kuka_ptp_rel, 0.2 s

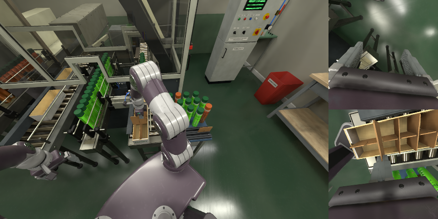R joints 11 19 31 98 4 31 114, 428 -252 250, 2 4 -100, 78 -62 -1, 2. L joints 4 16 18 109 0 37 -4, 412 214 309, 0 0 -100, 0 100 0, 94. Torso joints 843. Base. Head -45 52. Camera -4 -53 907, 43 -44 -79, -71 -71 0

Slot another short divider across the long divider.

R: PTP_REL {A1 0.02, A2 1.66, A3 0.97, A4 -0.64, A5 0.28, A6 -1.97, A7 -0.34}
R: GRIP(0.0)
